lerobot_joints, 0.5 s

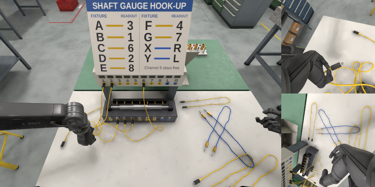R joints 32 106 -68 97 -24 55 -114, 358 -439 314, 36 92 -16, 1 -17 -99, 24, tips 13 14 90, 13 64 91, 5 37 62, -8 34 55, -18 33 50. L joints 77 60 -117 125 -112 64 52, 346 223 153, 48 -21 -85, 82 -24 52, 0, tips 14 -32 91, 16 -46 92, 5 -38 52, -9 -36 47, -18 -35 43. Torso joints 939. Base. Head 0 53. Camera 127 -1 752, 61 0 -80, 0 -100 0
{"right_j1.pos": 31.7, "right_j2.pos": 105.8, "right_j3.pos": -68.1, "right_j4.pos": 97.3, "right_j5.pos": -23.6, "right_j6.pos": 54.9, "right_j7.pos": -113.9, "right_grip.pos": 29, "right_thumb_x.pos": 13.4, "right_thumb_y.pos": 14.3, "right_thumb_z.pos": 90.2, "right_index_x.pos": 13.4, "right_index_y.pos": 64.2, "right_index_z.pos": 91.4, "right_middle_x.pos": 5.5, "right_middle_y.pos": 36.9, "right_middle_z.pos": 62.3, "right_ring_x.pos": -8.1, "right_ring_y.pos": 34.2, "right_ring_z.pos": 55.4, "right_little_x.pos": -17.8, "right_little_y.pos": 32.7, "right_little_z.pos": 49.8, "left_j1.pos": 77.1, "left_j2.pos": 59.9, "left_j3.pos": -117.1, "left_j4.pos": 124.6, "left_j5.pos": -112.4, "left_j6.pos": 64.3, "left_j7.pos": 52.0, "left_grip.pos": 0, "left_thumb_x.pos": 13.8, "left_thumb_y.pos": -31.9, "left_thumb_z.pos": 90.8, "left_index_x.pos": 15.6, "left_index_y.pos": -45.6, "left_index_z.pos": 91.7, "left_middle_x.pos": 5.2, "left_middle_y.pos": -38.1, "left_middle_z.pos": 52.3, "left_ring_x.pos": -8.6, "left_ring_y.pos": -35.9, "left_ring_z.pos": 46.7, "left_little_x.pos": -18.2, "left_little_y.pos": -34.7, "left_little_z.pos": 42.7, "t1.pos": 939.4, "forward.pos": 0.0, "left.pos": 0.0, "turn_left.pos": 0.0, "pan.pos": -0.1, "tilt.pos": 52.6}

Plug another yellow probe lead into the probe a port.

{"right_j1.pos": 31.7, "right_j2.pos": 105.8, "right_j3.pos": -68.1, "right_j4.pos": 97.3, "right_j5.pos": -23.6, "right_j6.pos": 54.9, "right_j7.pos": -114.0, "right_grip.pos": 29, "right_thumb_x.pos": 13.1, "right_thumb_y.pos": 13.5, "right_thumb_z.pos": 91.0, "right_index_x.pos": 13.5, "right_index_y.pos": 64.2, "right_index_z.pos": 91.5, "right_middle_x.pos": 5.5, "right_middle_y.pos": 36.9, "right_middle_z.pos": 62.4, "right_ring_x.pos": -8.1, "right_ring_y.pos": 34.3, "right_ring_z.pos": 55.6, "right_little_x.pos": -17.1, "right_little_y.pos": 32.7, "right_little_z.pos": 49.1, "left_j1.pos": 73.9, "left_j2.pos": 53.0, "left_j3.pos": -120.8, "left_j4.pos": 123.0, "left_j5.pos": -128.1, "left_j6.pos": 61.1, "left_j7.pos": 41.7, "left_grip.pos": 0, "left_thumb_x.pos": 15.7, "left_thumb_y.pos": -39.1, "left_thumb_z.pos": 87.5, "left_index_x.pos": 16.5, "left_index_y.pos": -39.5, "left_index_z.pos": 88.4, "left_middle_x.pos": 5.2, "left_middle_y.pos": -38.2, "left_middle_z.pos": 52.3, "left_ring_x.pos": -9.0, "left_ring_y.pos": -35.5, "left_ring_z.pos": 46.9, "left_little_x.pos": -17.8, "left_little_y.pos": -34.7, "left_little_z.pos": 42.8, "t1.pos": 939.5, "forward.pos": 0.0, "left.pos": 0.0, "turn_left.pos": 0.0, "pan.pos": -0.1, "tilt.pos": 52.6}
